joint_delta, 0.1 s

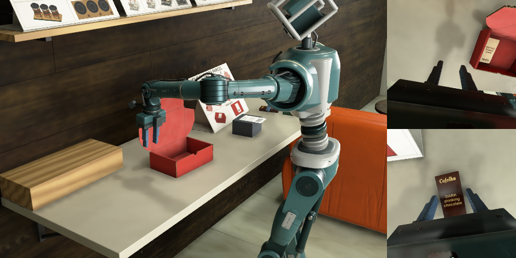R joints 81 84 -127 53 144 -41 -59, 347 -709 22, 37 2 -93, 3 -100 -1, 68. L joints 106 61 -115 87 98 -74 7, 511 383 183, 9 -3 -100, -29 -96 0, 40. Torso joints 477. Base. Camera -312 1803 830, 39 -86 -34, -91 -41 -1

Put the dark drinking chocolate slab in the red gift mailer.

R486494500493520505487500 B500500500
